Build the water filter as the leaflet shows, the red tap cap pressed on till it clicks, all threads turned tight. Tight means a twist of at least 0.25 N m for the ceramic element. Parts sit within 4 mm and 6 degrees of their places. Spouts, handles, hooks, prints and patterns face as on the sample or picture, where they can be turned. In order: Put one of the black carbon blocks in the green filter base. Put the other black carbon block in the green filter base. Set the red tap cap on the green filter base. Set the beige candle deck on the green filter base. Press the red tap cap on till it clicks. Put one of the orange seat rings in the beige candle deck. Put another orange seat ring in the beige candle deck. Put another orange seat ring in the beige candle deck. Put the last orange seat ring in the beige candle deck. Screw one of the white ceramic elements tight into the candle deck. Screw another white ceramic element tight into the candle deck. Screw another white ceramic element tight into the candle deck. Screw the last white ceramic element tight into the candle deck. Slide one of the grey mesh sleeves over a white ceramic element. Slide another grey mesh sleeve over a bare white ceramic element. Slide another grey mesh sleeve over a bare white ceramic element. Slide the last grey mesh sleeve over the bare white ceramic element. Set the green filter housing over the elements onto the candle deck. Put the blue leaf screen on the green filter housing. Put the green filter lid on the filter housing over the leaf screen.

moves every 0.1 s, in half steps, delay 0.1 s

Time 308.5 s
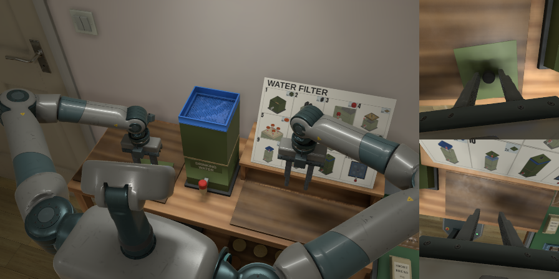C546 R558751443500600500596500472046e614676379 L433784482500600500598500481047e354689467

L501500498500500500460
L501498498500500500460
L501498498500500500460
L499498497500500500490
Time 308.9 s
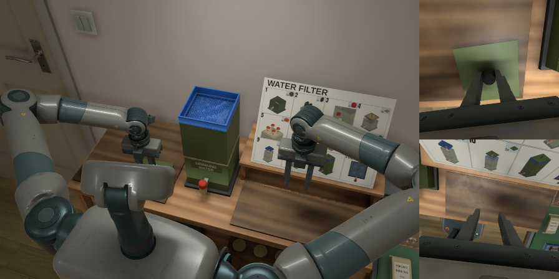C546 R558751443500600500596500472046e614676379 L433785482500600500598500481029e354690467

L499498497500500500490
L499498497500500500490
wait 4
L501470498
L501438498
L501398498
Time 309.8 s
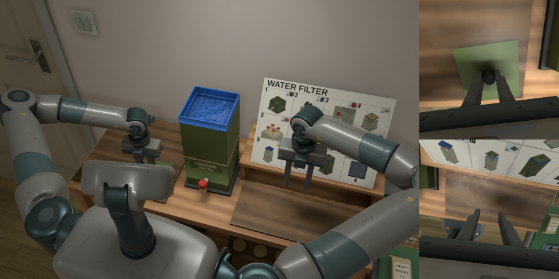C546 R558751443500600500596500472046e614676379 L433785482500600500598500481028e354690467

L499374497e493440487
L497362496e494434485
L499356497e493434484
L499356497e497434485
